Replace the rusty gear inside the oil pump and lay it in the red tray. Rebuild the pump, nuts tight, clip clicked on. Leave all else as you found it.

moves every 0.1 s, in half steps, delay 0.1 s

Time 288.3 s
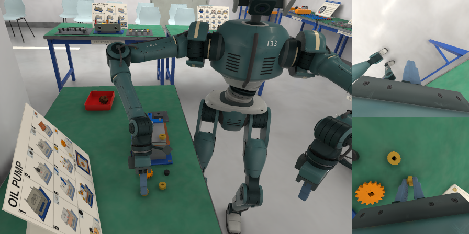C532 R478656385506591459511458410015e450569468 L591631361500600500426500433000e654575403

R500502503
hold
hold
R498500501500502500512
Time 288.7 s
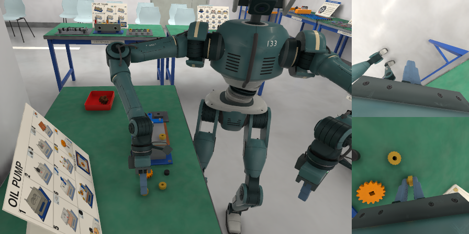C532 R478656386505591459511459409015e450570468 L591630361500600500426500433000e654575403

R498496501
R500492503
R501488504
R500482506
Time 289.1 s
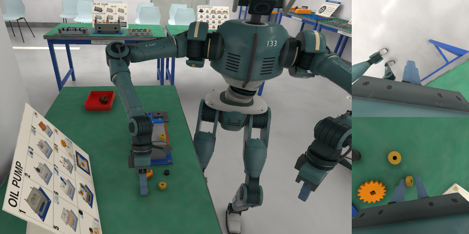C532 R478655386505591459511459409027e449569469 L591630361500600500426500433000e654575403

R498480507
R498476510
R498470510501498502500
R499448511506498500500
